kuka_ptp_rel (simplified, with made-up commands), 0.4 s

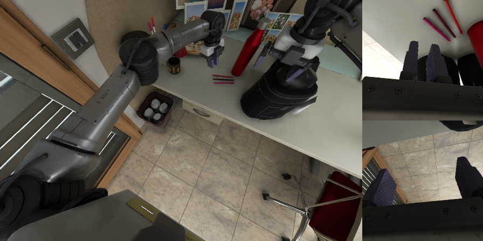R joints 105 19 -92 71 -77 97 -128, 614 -94 1016, 0 0 -100, 0 -100 0, 94. L joints 90 10 -96 34 -71 80 -95, 724 121 856, 0 -27 -96, 89 -44 13, 17. Torso joints 426. Camera 210 27 1311, 33 18 -93, 47 -88 0

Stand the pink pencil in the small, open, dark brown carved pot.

L: PTP_REL {A1 -2.90, A2 -2.35, A3 0.60, A4 -3.01, A5 0.82, A6 -5.35, A7 14.01}
